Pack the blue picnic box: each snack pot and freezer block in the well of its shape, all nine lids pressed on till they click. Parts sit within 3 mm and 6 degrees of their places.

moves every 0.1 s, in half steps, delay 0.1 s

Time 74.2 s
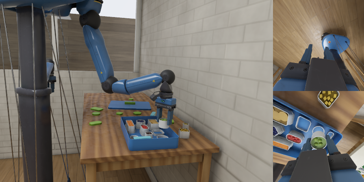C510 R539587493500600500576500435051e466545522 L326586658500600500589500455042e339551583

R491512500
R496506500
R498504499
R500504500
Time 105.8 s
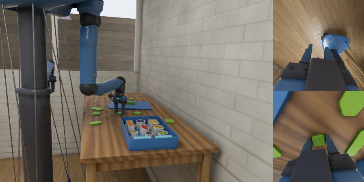C510 R474609599501600500584499446042e434551530 L326586658500600500589500455042e339551583

R500500500500500500490
R500500500500500500490
R500500500500500500490
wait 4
R503472497
R510444491500498500500
R529432480500494500500
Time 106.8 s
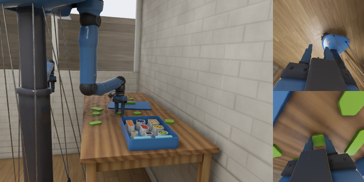C510 R474605599501600500584499446041e434551530 L326586658500600500589500455042e339551583

R550432467500490500500
R571446455500488500500
R584466445498484499500
R588484441498482499500
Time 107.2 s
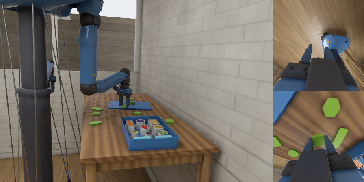C510 R487592591500600501588500453041e435551533 L326586658500600500589500455042e339551583

R588496436498482499500
R583500427498482499500
R575500420498480499500
R564500410498480499500
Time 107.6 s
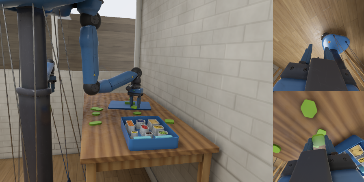C510 R505591576500600500594500465041e439551536 L326586658500600500589500455042e339551583

R552500403498480499500
R539500397498480499500
R532500394498478499500
R522500392498478499500
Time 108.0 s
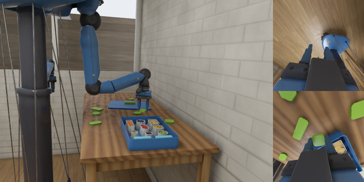C510 R516591555500600500598500480041e440551535 L326586658500600500589500455042e339551583

R516502391498480499500
R509502390498482499500
R506500389498480499500
R504500388500480500500
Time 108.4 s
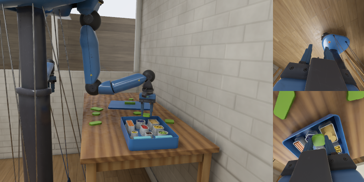C510 R519591531500600501600500495041e441551534 L326586658500600500589500455042e339551583

R501500389500480500500
R500502391498482499500
R502504393497482501500
R502504402497482501500
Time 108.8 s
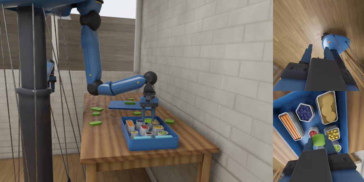C510 R519591508500600501600500510041e446550531 L326586658500600500589500455042e339551583

R501504415498484499500
R500508436498490499500
R499510458498494499500
R500508480
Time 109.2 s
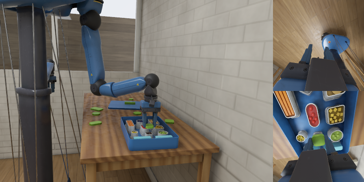C510 R519593491500600501598500519041e450549527 L326586658500600500589500455042e339551583

R501506494
R500504500
R500504500
hold
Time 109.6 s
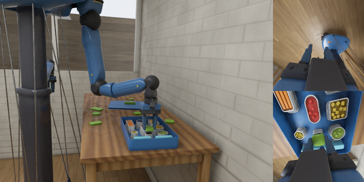C510 R519594490500600500598500520041e450549527 L326586658500600500589500455042e339551583

hold
hold
R500514500500498500500
R499528497
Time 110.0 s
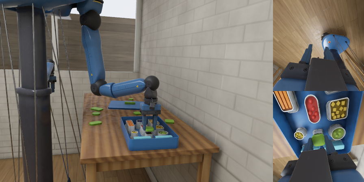C510 R519595490500600500598500521041e450549527 L326586658500600500589500455042e339551583

R498530499
R500524500
R500522500
R500520500
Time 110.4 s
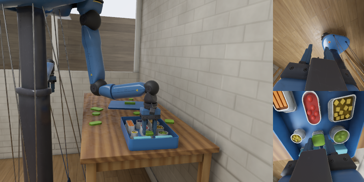C510 R519600489500600500598500521041e449549527 L326586658500600500589500455042e339551583

R500520500499500502500
hold
hold
R500510500
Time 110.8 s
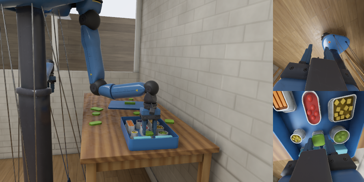C510 R519600489500600500598500521041e450549527 L325586659500600500589500455042e339551583

R500502500500500500510
R500500500500500500507
hold
hold
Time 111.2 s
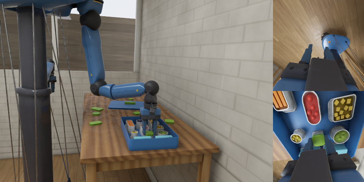C510 R519600489500600500598500521050e449550527 L326586658500600500589500455042e339551583

R499496502
R499476513500498500500
R500460529500496500500
R502462560500492500500
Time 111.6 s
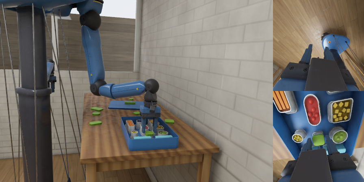C510 R519596492500600500597500523048e449550528 L326586658500600500589500455042e339551583

R501476590500488500524
R502488604500488500500
R500496607502488501500
R502500608502486501500
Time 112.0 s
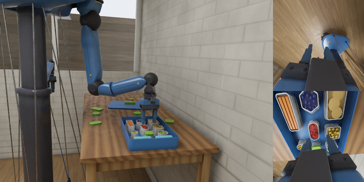C510 R520592514500600499595500531068e444550532 L326586659500600500589500455042e339551583

R502502608502486501500
R504500609502486501500
R502500608502486501500
R500500609502486501500
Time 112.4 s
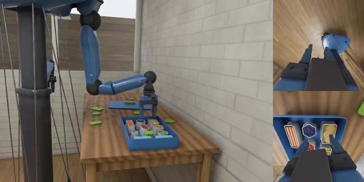C510 R520592538500600499591501541072e442550534 L326586658500600500589500455042e339551583

R497502610502486501500
R493502609502486501500
R487500608503486499500
R479500607503484499500
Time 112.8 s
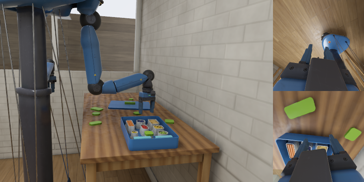C510 R518592561500600499586501551072e444550537 L326586658500600500589500455042e339551583

R469500604502484501500
R459500602500484500500
R451500596500484500500
R439500589502484501500
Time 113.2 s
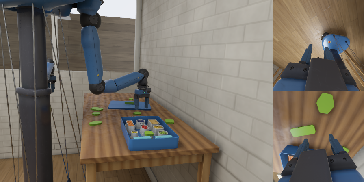C510 R509593583500600499579501561072e444550540 L326586658500600500589500455042e339551583

R430500583502484501500
R421498574502484501500
R413498567502484501500
R409500558502484501500
